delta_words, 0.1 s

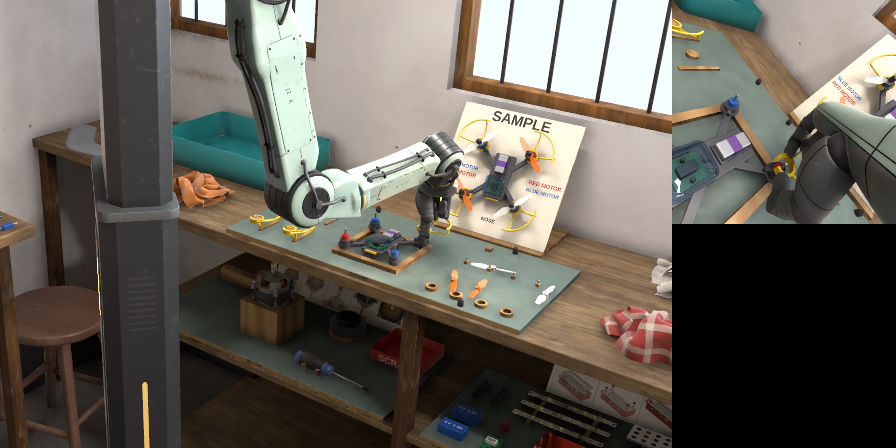R 240 784 1799, 1 100 3, 16 -3 99, 14, tips 22 33 128, 23 79 130, 8 54 76, -14 52 67. Base. Camera 838, 2 40 92, 100 -6 0

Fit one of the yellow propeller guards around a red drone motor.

R left 1 down 5 near 1 cw 1 close 14t500505498i501495498m500500500r500500500 B500500500
